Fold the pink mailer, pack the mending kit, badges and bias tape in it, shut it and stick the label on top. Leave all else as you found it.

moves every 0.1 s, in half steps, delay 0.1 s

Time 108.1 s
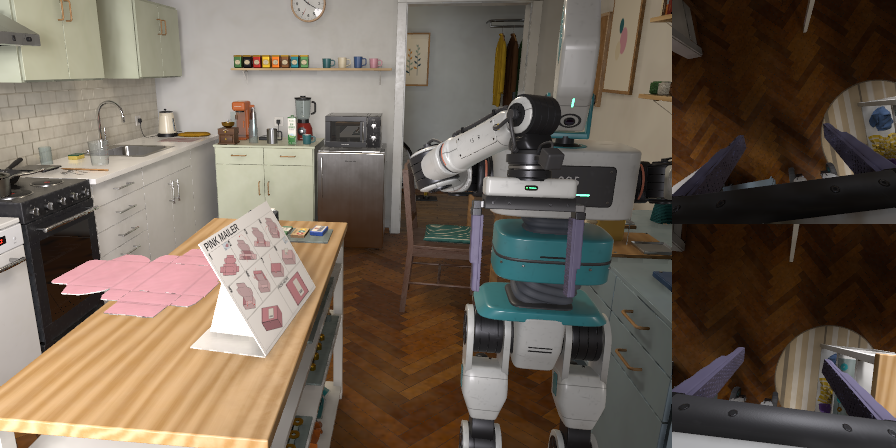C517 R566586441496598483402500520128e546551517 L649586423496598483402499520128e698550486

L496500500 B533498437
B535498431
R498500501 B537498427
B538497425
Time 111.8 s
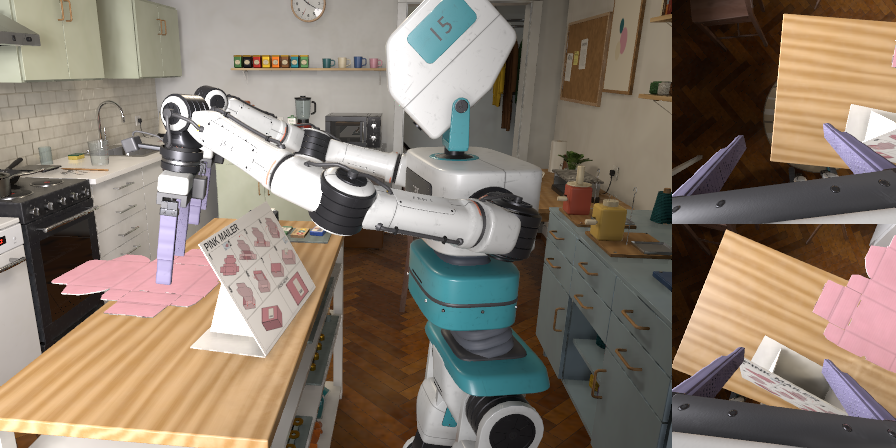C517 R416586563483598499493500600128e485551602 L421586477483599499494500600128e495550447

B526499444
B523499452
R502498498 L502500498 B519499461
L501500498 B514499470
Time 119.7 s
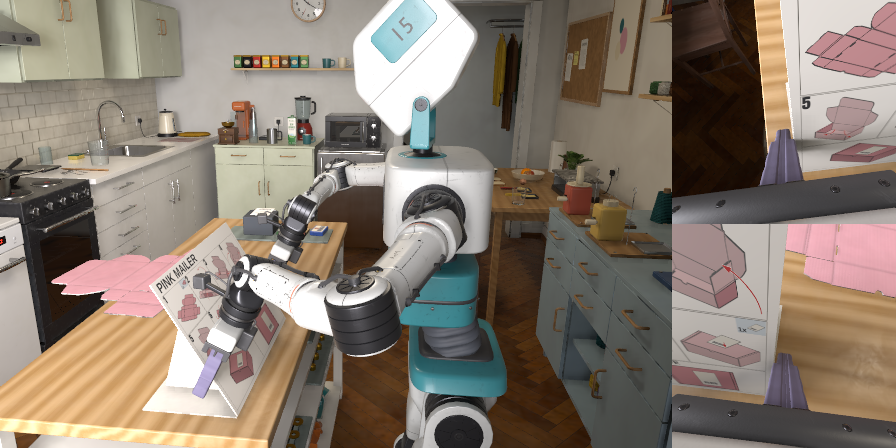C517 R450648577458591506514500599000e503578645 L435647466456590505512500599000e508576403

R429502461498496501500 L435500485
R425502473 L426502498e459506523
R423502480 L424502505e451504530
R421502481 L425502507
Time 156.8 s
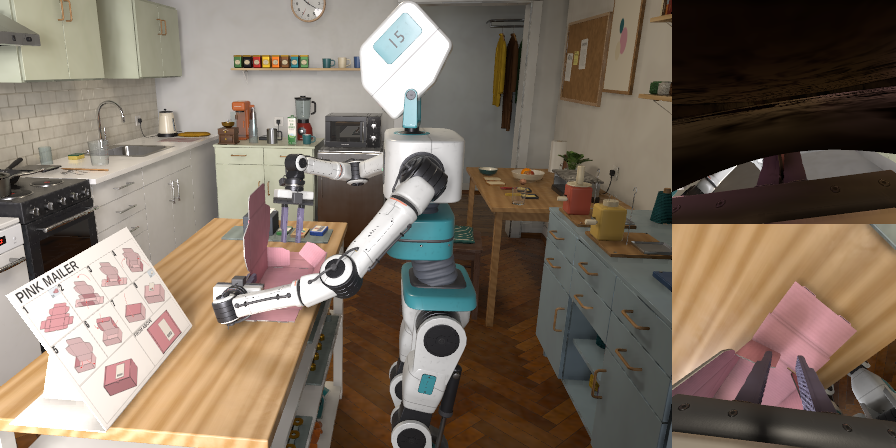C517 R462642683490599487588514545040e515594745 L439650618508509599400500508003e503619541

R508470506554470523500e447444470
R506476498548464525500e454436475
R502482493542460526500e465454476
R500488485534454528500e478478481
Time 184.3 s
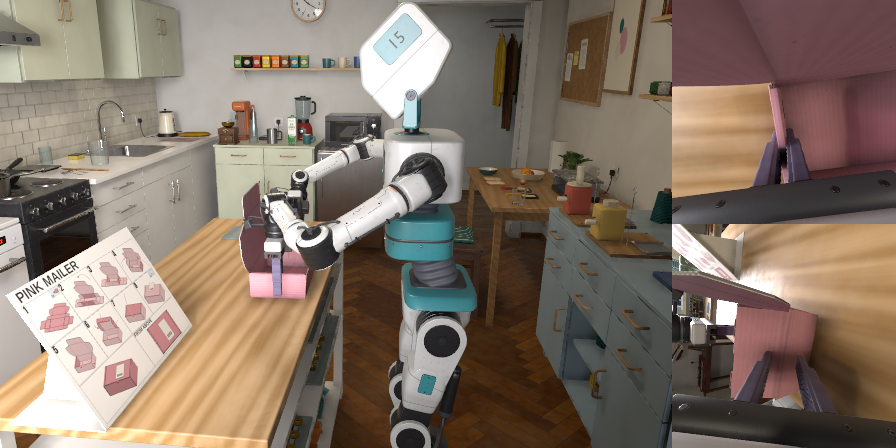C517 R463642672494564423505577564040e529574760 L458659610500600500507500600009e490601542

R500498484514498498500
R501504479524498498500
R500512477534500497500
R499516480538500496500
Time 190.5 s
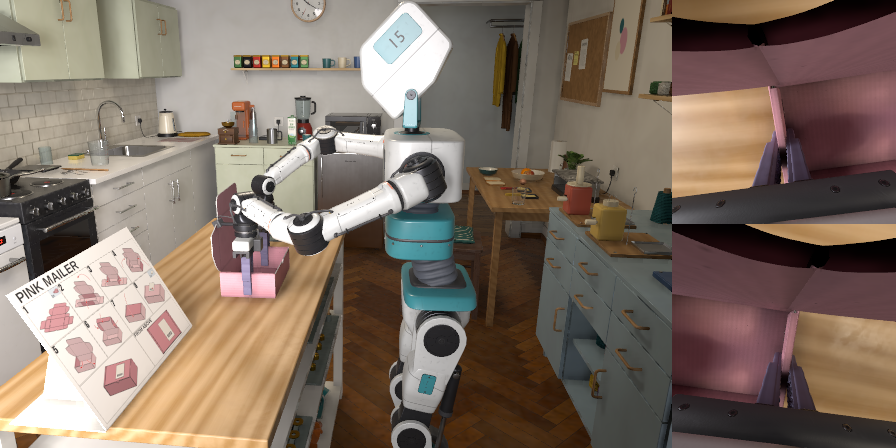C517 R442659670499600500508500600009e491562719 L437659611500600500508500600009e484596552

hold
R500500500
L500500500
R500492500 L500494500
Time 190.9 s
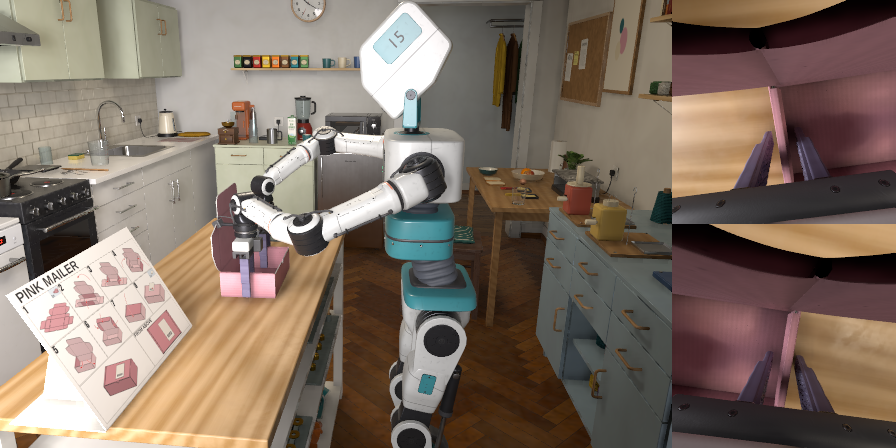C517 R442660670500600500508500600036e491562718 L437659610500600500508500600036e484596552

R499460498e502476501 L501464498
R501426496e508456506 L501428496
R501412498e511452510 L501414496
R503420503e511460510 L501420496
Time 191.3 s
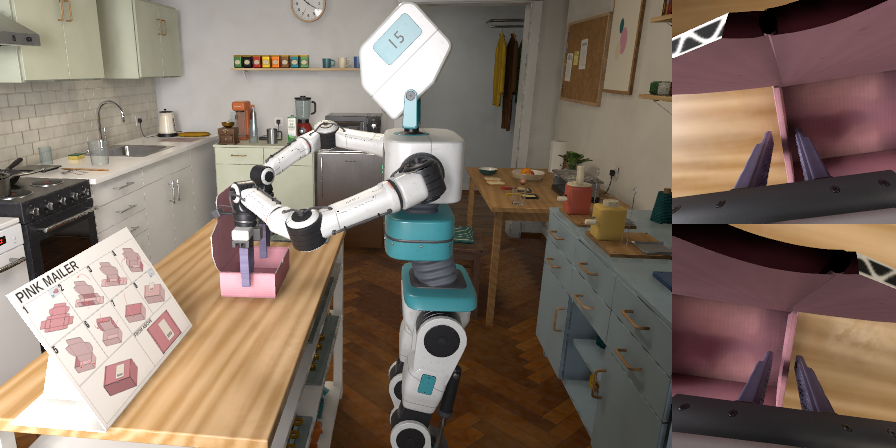C517 R442646669500600500508500600036e493555720 L437646610499600500508500600036e482591551

R503452518e512474515 L500450484
R503484526 L499484471
R500510523 L498510476
R501526510 L499526490
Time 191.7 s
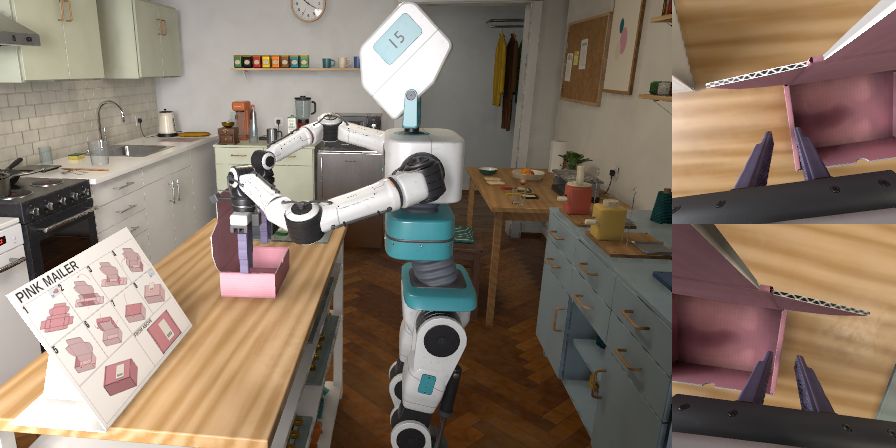C517 R442640673500600500508500600036e495551723 L437640606499600500508500600036e482588548

R501532504 L499530498
R500528500 L500528500
R501524502 L499526498
R499528502 L499530498
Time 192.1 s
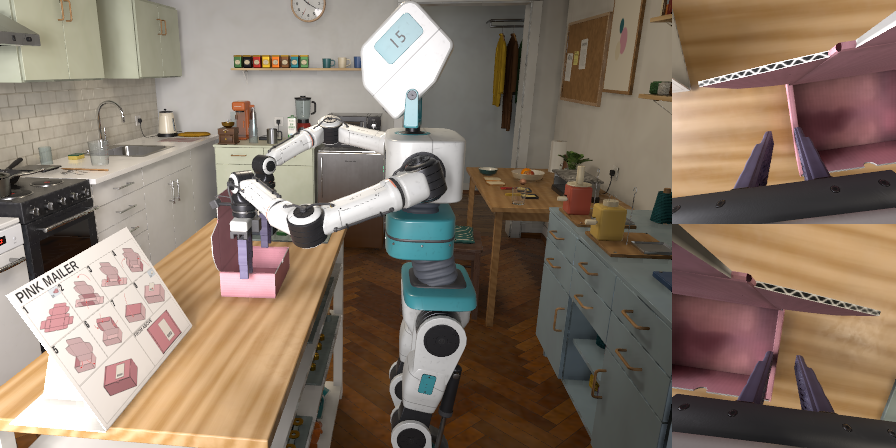C517 R442644674499600499508501600036e494554723 L437643605499600501509499600036e483590547

hold
L499530498
hold
hold
R506476509 L498478486495504497500
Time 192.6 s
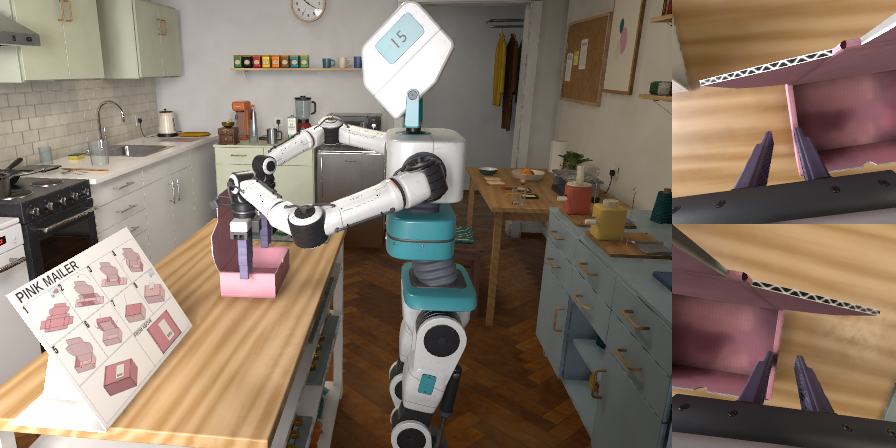C517 R442644674499600499508501600036e494554724 L437643605499600502509498600036e483590547

R517432518504502499500e523454523 L499430471495514497500e491448482
R548426535502504506500e545444552 L499410447498534501500e499426457
R586456552502504508500e564458579 L502424421498552501500e513430439
R599486561502504506500e574476586 L498444412500560500500e520448435
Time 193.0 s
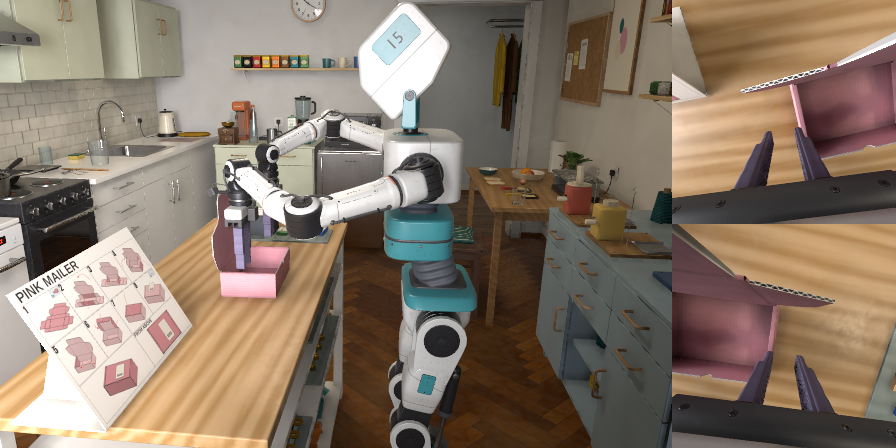C517 R450633680497600500510500600036e504545735 L436630596500600500527500596036e484578538

R599500563502506506500 L495456419500556500500
R601506565502506506500 L499476449499534498500
R599506571502506506500
R578510587502506506500 L500500500498502501500
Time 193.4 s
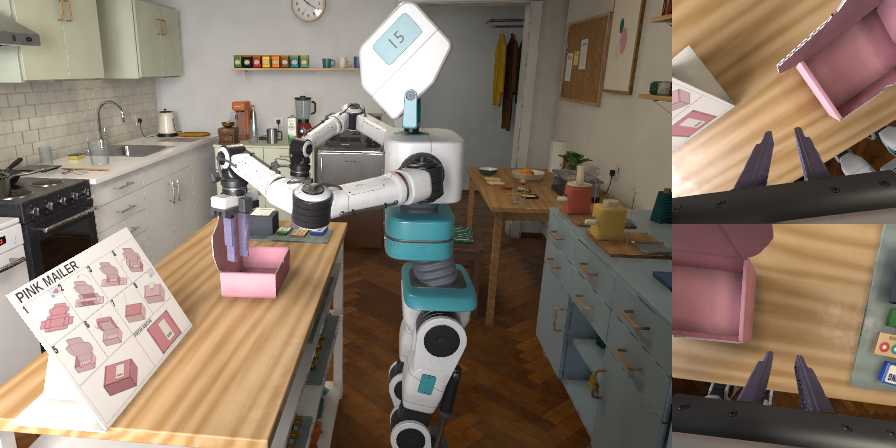C517 R469632692492600501513500599036e518544750 L436622582500600501556499583036e487573531

R555512601501506504500e615558569
R535512613503504503500
R519514619503504503500
R511514623503504503500
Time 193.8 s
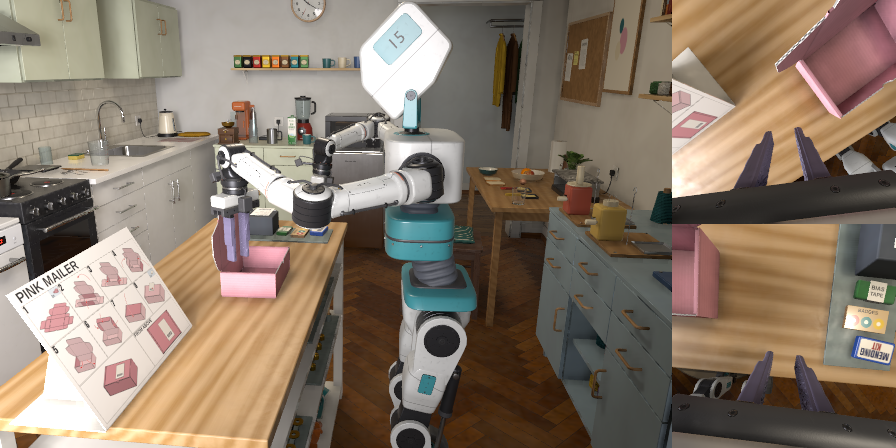C517 R482634713487599502517501599036e544556765 L436622582500600500557500582036e487573531

R510514626503504505500
R510512626503504505500
R510514626503506505500
R509514624503506505500
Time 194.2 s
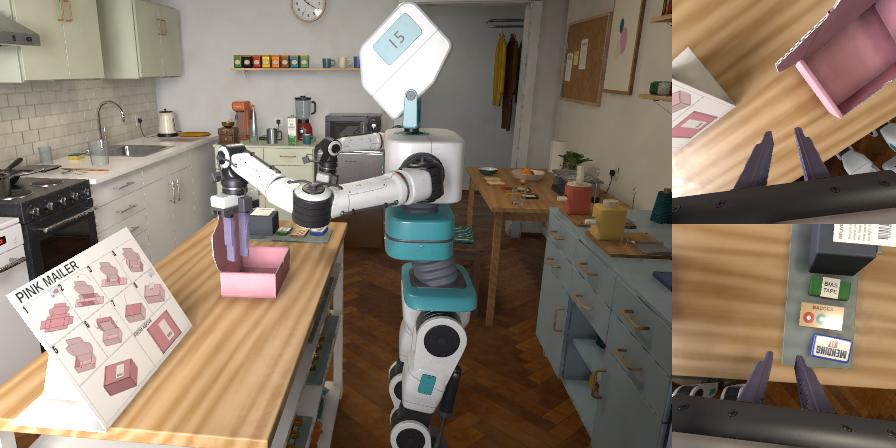C517 R485637743482598503520501598036e569570768 L436622582500600500557500582036e487573531

R509512615503504503500
R506508573502502501500
R503504526
hold
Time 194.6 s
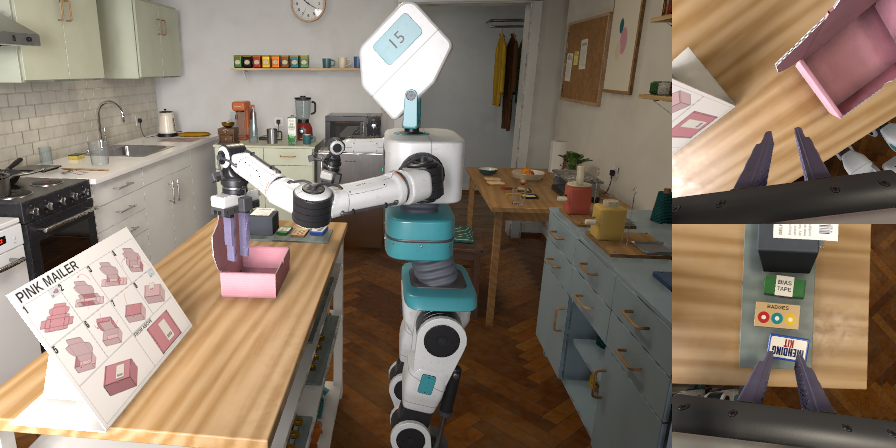C517 R487639762480598503522501597036e575573767 L436622583500600500557500582036e487573531

hold
hold
R500500500
R500498500
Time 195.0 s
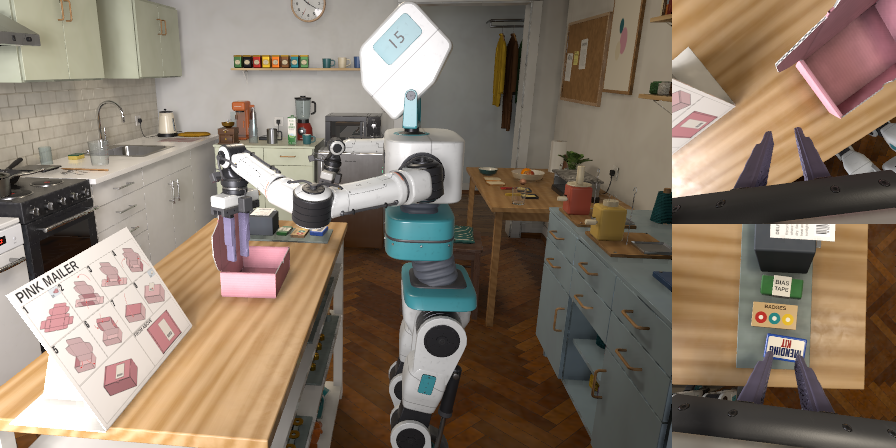C517 R487639763480598504523500597036e575573767 L436622582500600500557500582036e487573531

R498498501
hold
hold
hold
R500518500500502500540
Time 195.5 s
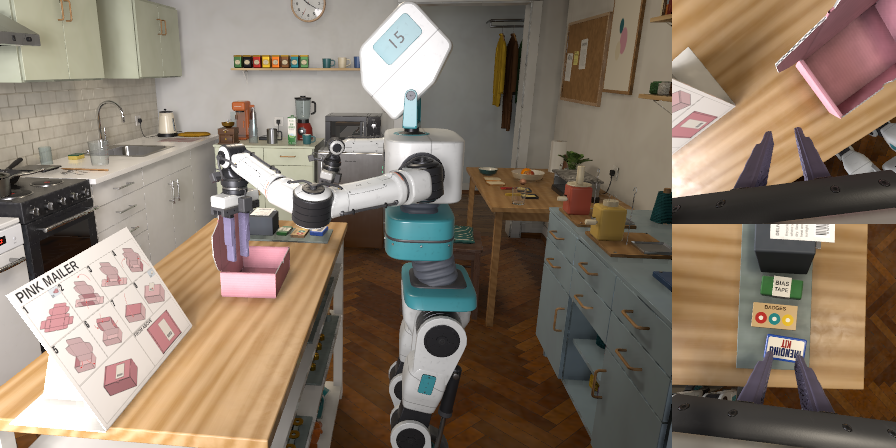C517 R486639763480598505523500597036e575573767 L436622582500600500557500582036e487573531

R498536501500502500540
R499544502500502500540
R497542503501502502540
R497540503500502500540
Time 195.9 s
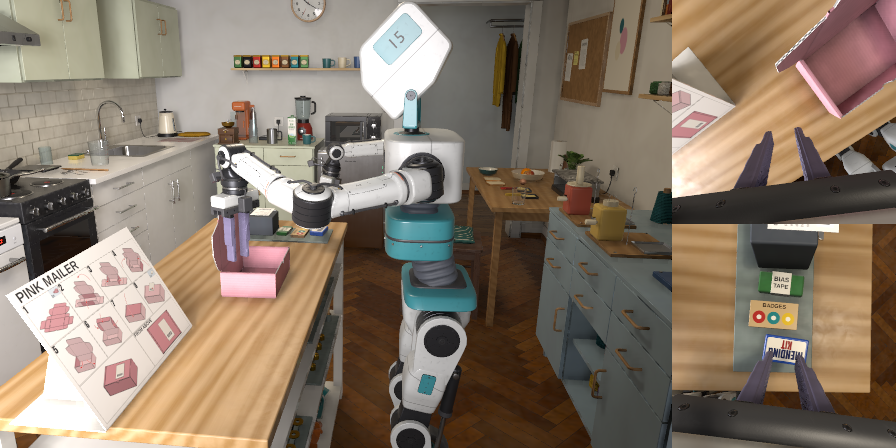C517 R486646763480598505524500597057e574572767 L436622582500600500557500582036e487573531

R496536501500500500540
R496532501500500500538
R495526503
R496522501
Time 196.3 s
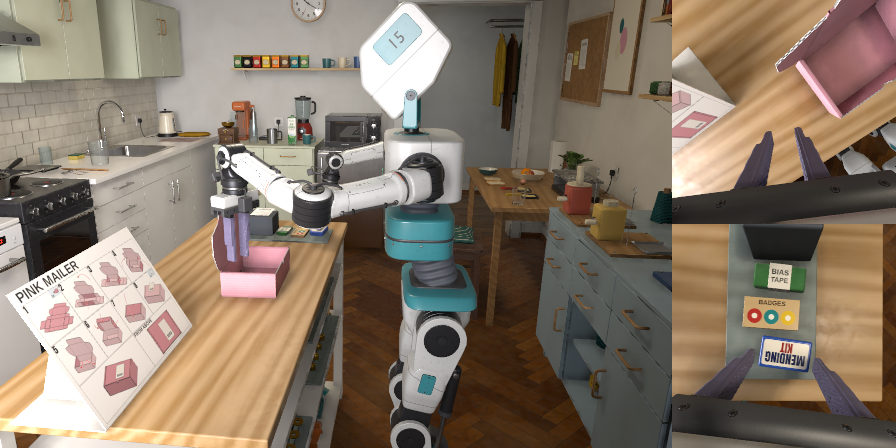C517 R485654764480598505525500597114e571571768 L436622582500600500557500582036e487573531

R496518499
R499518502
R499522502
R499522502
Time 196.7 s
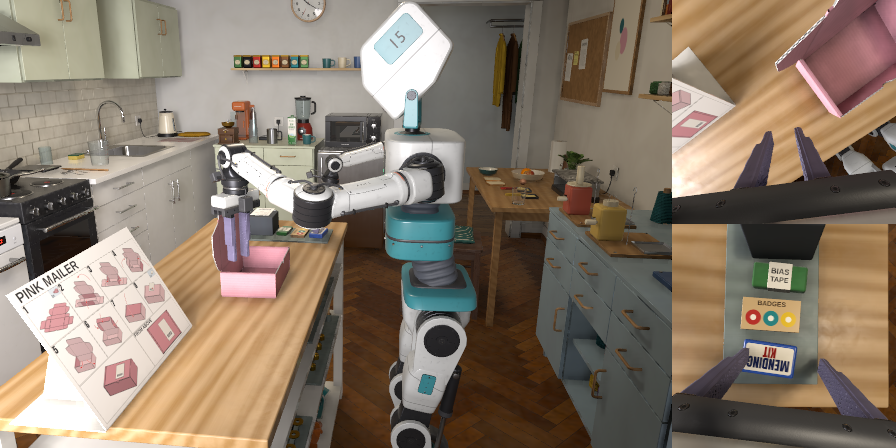C517 R484656763479598504524501597114e570571768 L436622582500600500557500582036e487573531

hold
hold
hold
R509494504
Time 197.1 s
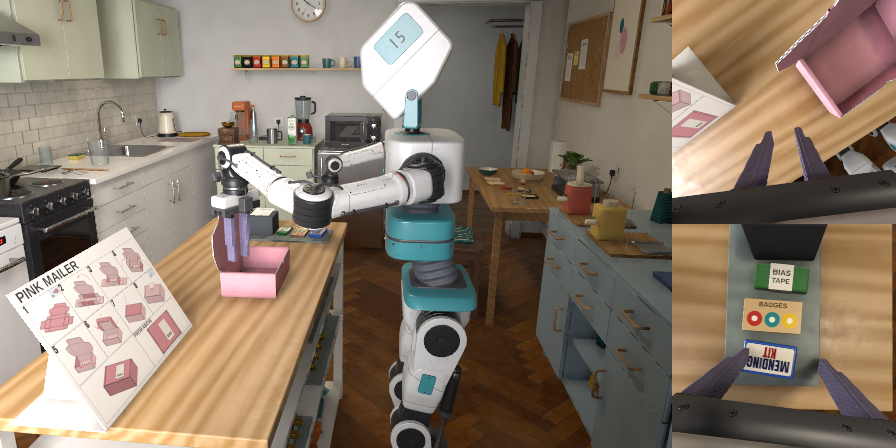C517 R484656763479598502524504597114e570571768 L436622582500600500557500582036e487573531

R513470503
R506464492
R503476481
R498492469
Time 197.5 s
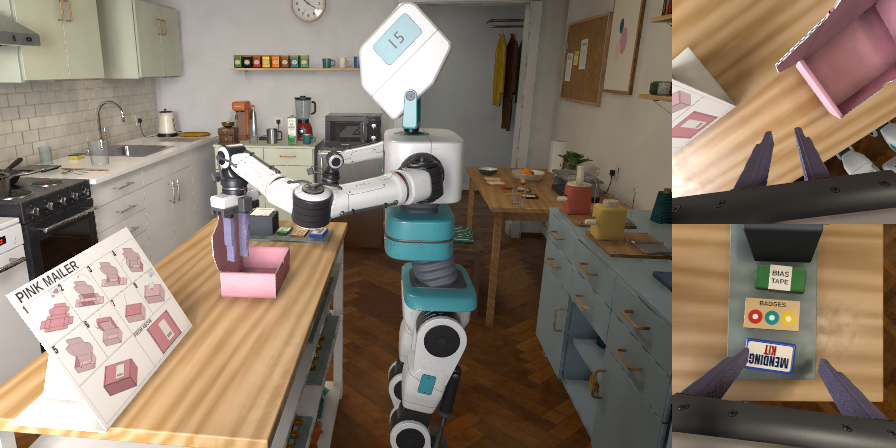C517 R485651762480598504525501597114e573572768 L436622582500600500557500582036e487573531

R494504462500502500500
R493520475
R494532491
R492536500500500500500
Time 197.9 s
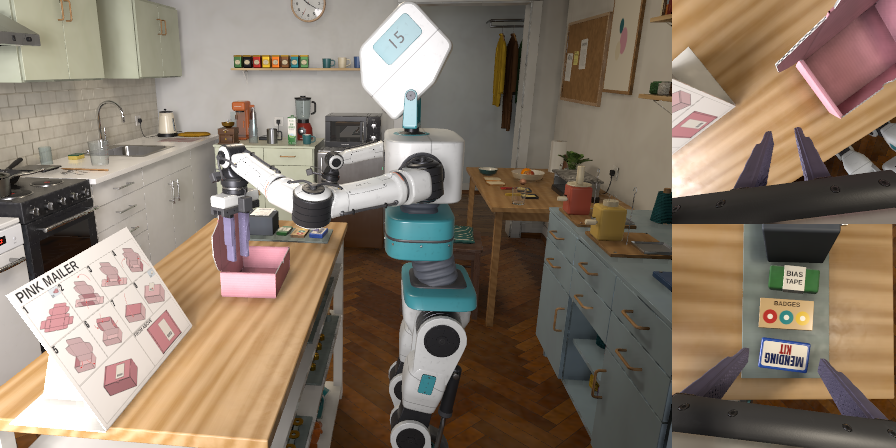C517 R485652756480598505525500597114e570571768 L436622582500600500557500582036e487573531

R494532502
R497516503
hold
R500500500
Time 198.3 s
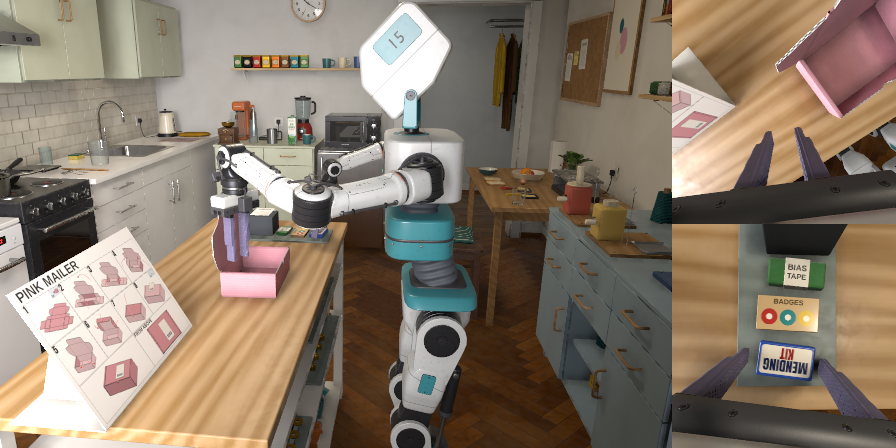C517 R483658756480598505525500597114e567570768 L436622582500600500557500582036e487573531

hold
R500500500500500500470
hold
hold
hold
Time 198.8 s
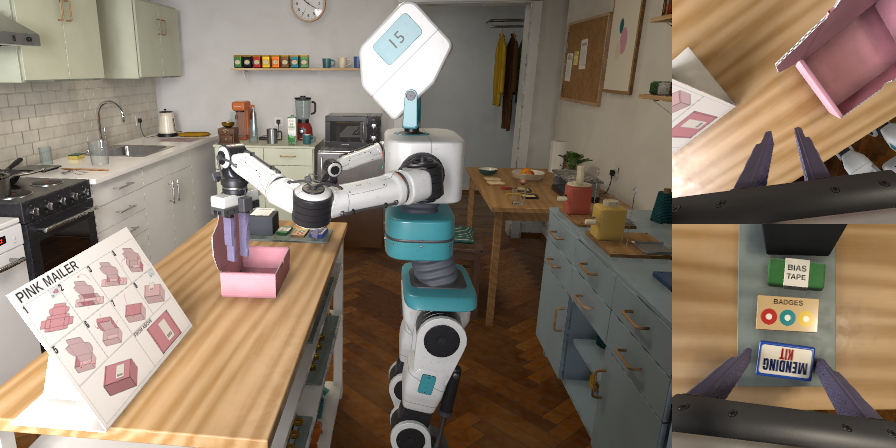C517 R483658756480598505525500597095e567570768 L436622582500600500557500582036e487573531

hold
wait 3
R503456481500498500500
R507416455
R502424421500496500500
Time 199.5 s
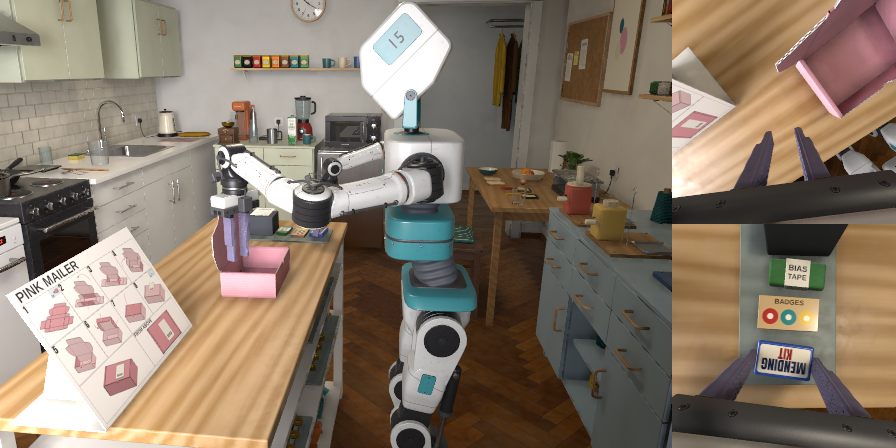C517 R484655755480598505525500597089e568570768 L436622583500600500557500582036e487573531

R491454393500494500500
R485468380499492498500
R485472378499492498500
R487472377498492501500
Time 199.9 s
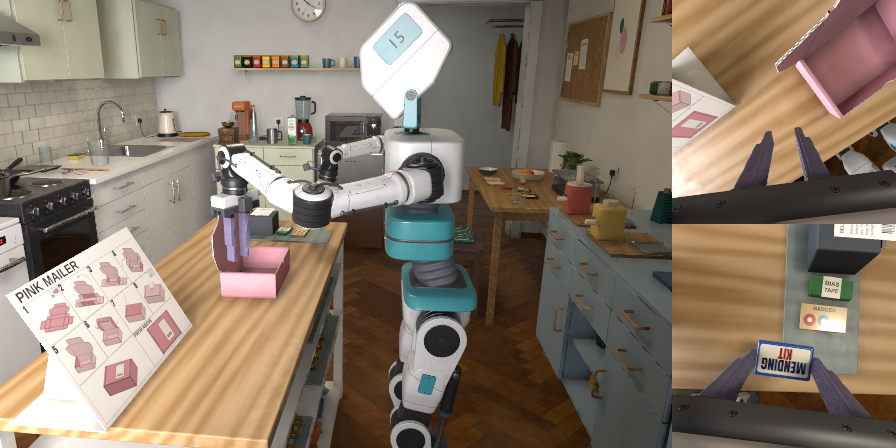C517 R482642733480598505521499598089e560567768 L436622582500600500557500582036e487573531

R485472378498492501500e402460480
R482474381498492501500e392454466
R476478382498494501500
R462484384498494501500
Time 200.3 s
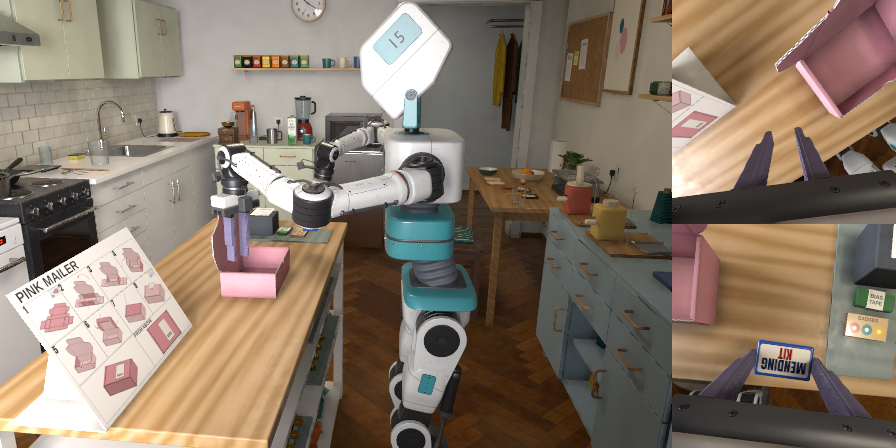C517 R478635703479598504515499599089e531556760 L436622582500600500557500582036e487573531

R449492389
R437496392498498501500e395478416
R432498396498496501500
R428498397
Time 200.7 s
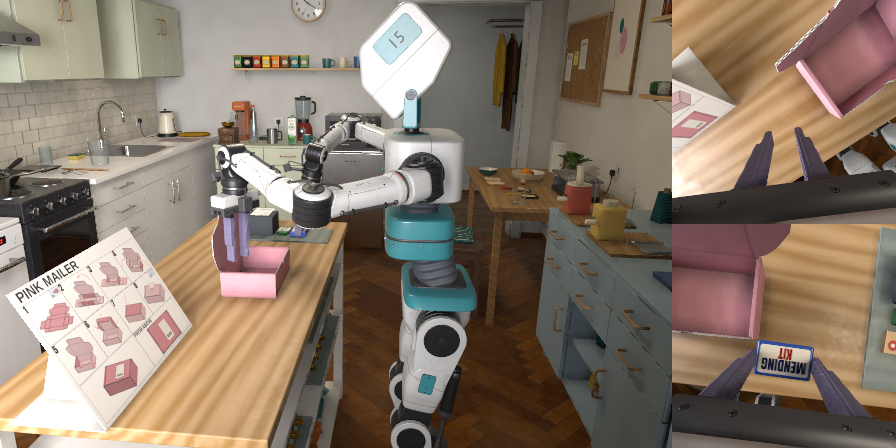C517 R468634681480598503513499599089e512552746 L436622582500600500557500582036e487573531

R428500397
R428500397499498502500e439504400
R430500396499496502500e448506394
R428498397499496502500e458510393
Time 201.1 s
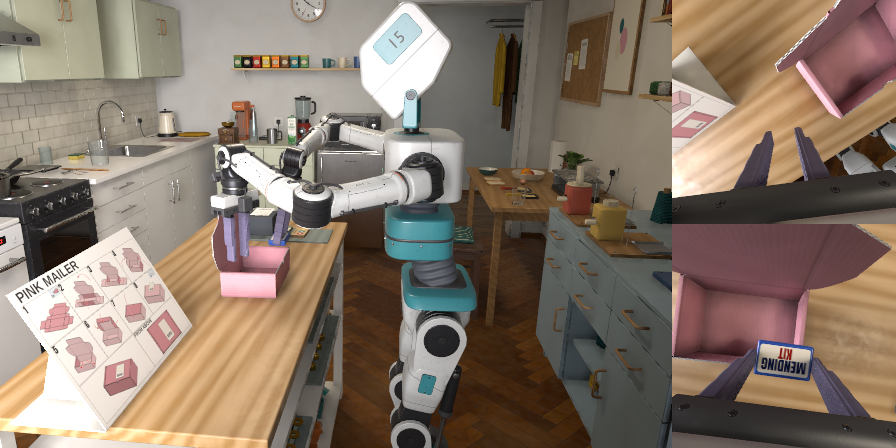C517 R453634658480598503511499599089e495552724 L436622582500600500557500582036e487573531

R427504401e466520393
R427528416499498502500e474536399
R428558438e483546409
R438584469
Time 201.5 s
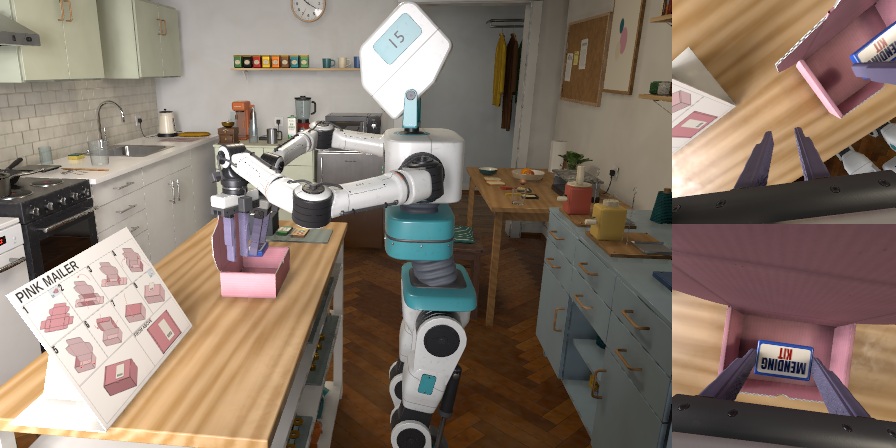C517 R438637636481598503509499600089e487557699 L436622582500600500557500582036e487573531

R451598496
R471586508
R487560507
R495530505
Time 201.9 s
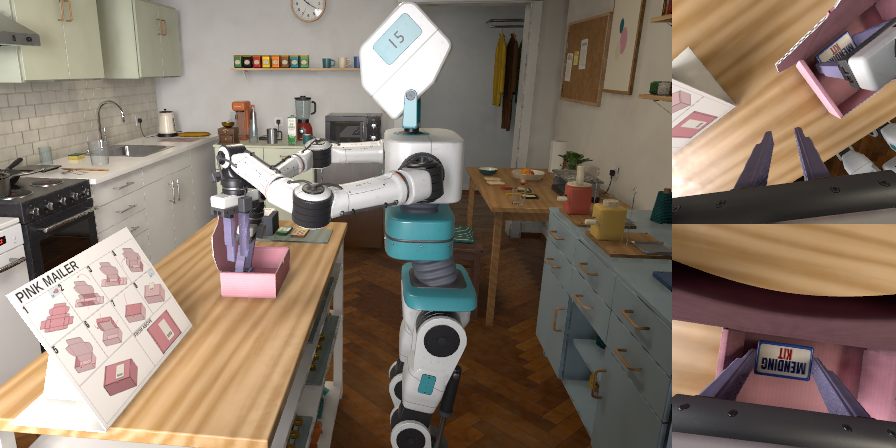C517 R428656632480598502509500600089e486570688 L436622582500600500557500582036e487573531

R497510505
hold
hold
hold
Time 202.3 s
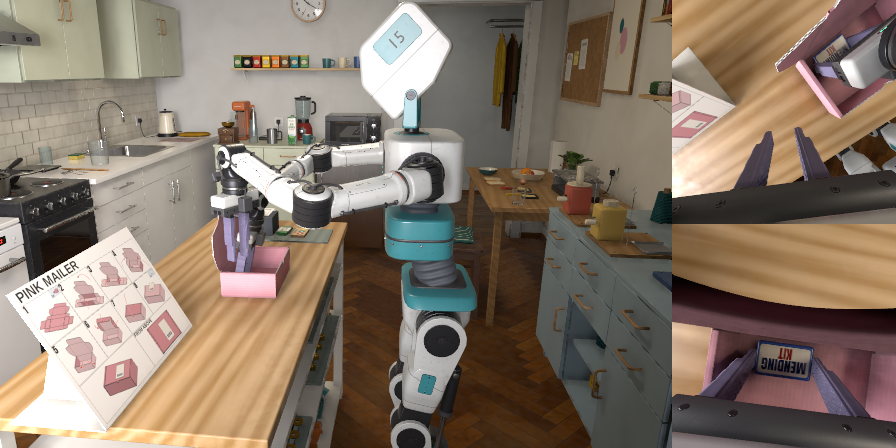C517 R428659632479598502509500600089e486573688 L436622582500600500557500582036e487573531

hold
hold
R499500502
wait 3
R500500500500500500510
R500500500500498500509
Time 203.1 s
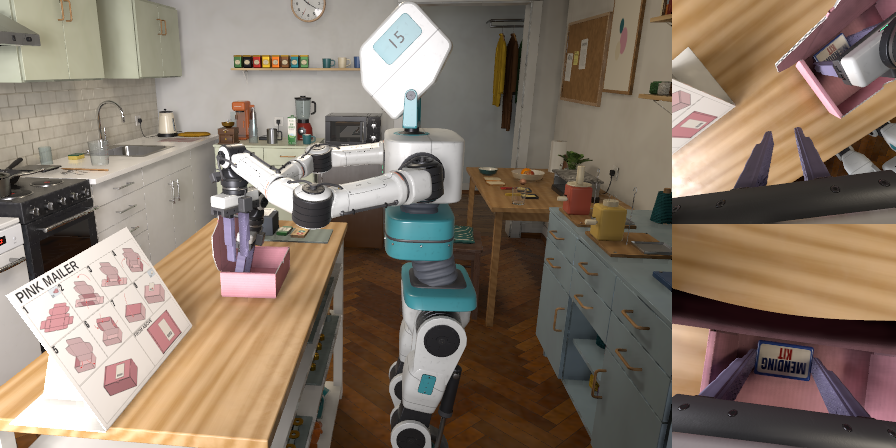C517 R428660632479598502509500600089e486573688 L436622582500600500557500582036e487573531

hold
hold
hold
hold
R508470500
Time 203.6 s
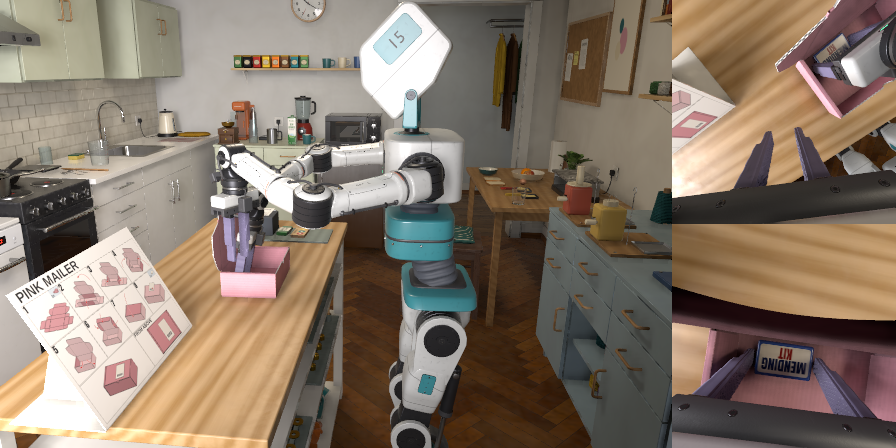C517 R428660632479598502508500600098e486573689 L436622582500600500557500582036e487573531

R525420502e499442529
R537388509e503420545
R545384521
R547410548499502498500
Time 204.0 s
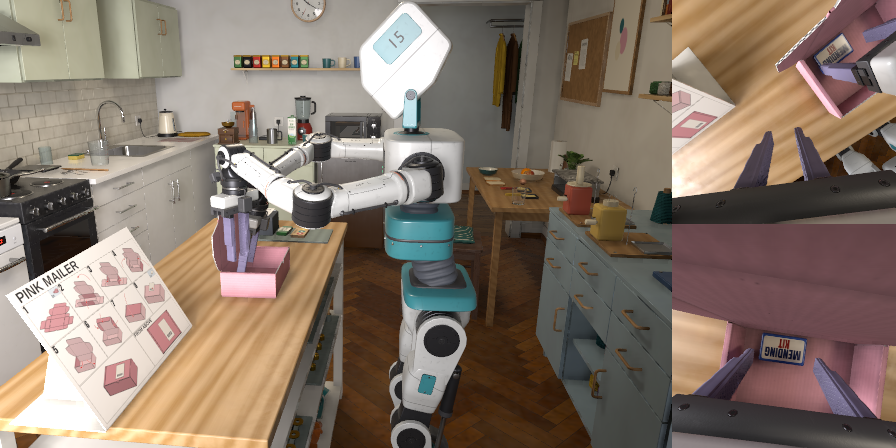C517 R432645633479598501508500600098e486562694 L436622582500600500557500582036e487573531

R549448584
R551480611501502498500e533474611
R550496619501502498500e544482615
R548502622e551496611
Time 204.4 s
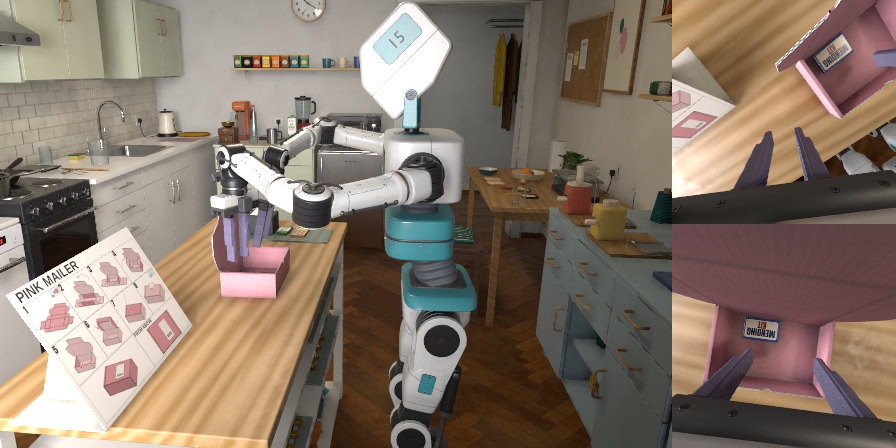C517 R444631653478598502509500600098e494552721 L436622583500600500557500582036e487573531

R549506624501502498500e561502606
R548506622501504498500e569504600
R548506622e581508597
R547506624501502498500e590512590
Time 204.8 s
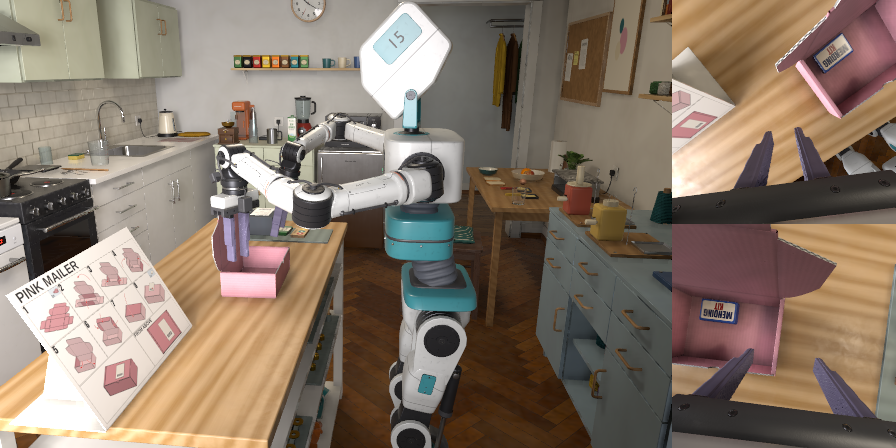C517 R453631676478598502511501599098e505552739 L436622582500600500557500582036e487573531

R541506626e595516581
R533510626501502498500e596520568
R524512626501504498500
R519514627
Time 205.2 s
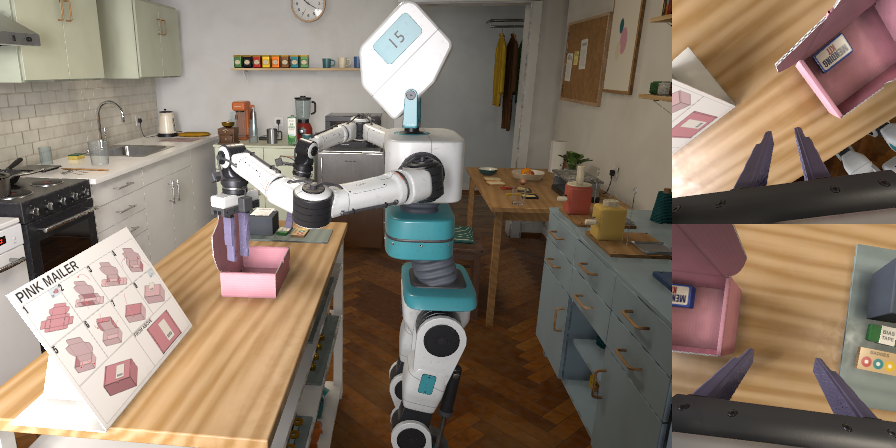C517 R462633704479598502512501599098e526556758 L436622582500600500557500582036e487573531

R515514628502502499500
R513514629502504499500
R510514627
R510514627
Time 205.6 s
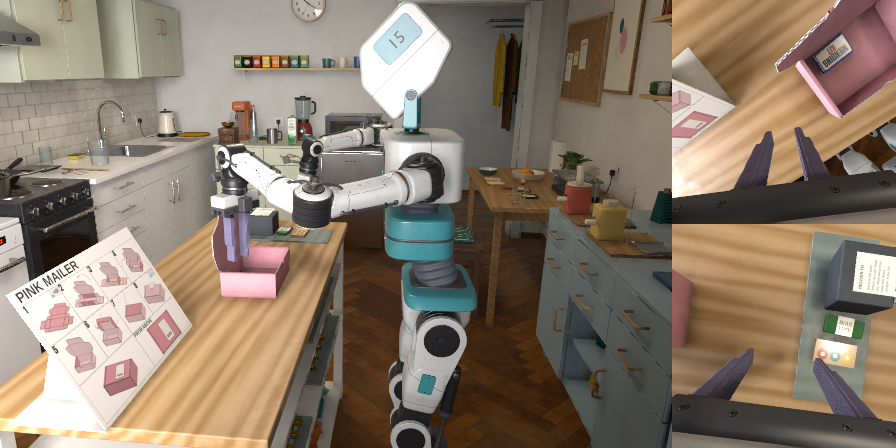C517 R466636736479598503514500599098e549563767 L436622582500600500557500582036e487573531

R510514627500502500500
R509512597
R503506545502502499500
hold
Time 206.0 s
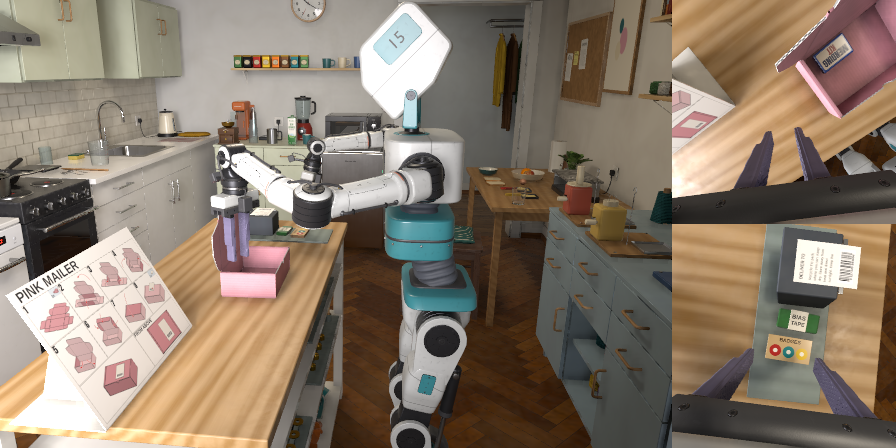C517 R468639759480598502515501599098e556566768 L436622583500600500557500582036e487573531

hold
hold
hold
hold
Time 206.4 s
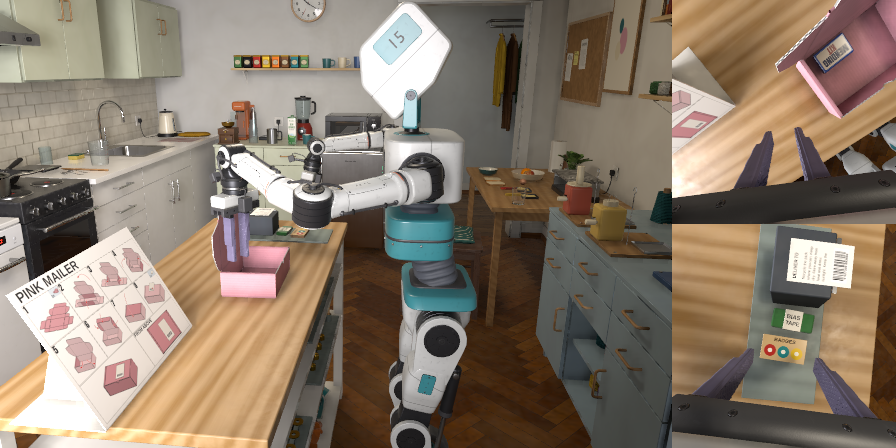C517 R468639760480598503516500599098e555566768 L436622582500600500557500582036e487573531

R499500498
hold
hold
R499528498500502500526
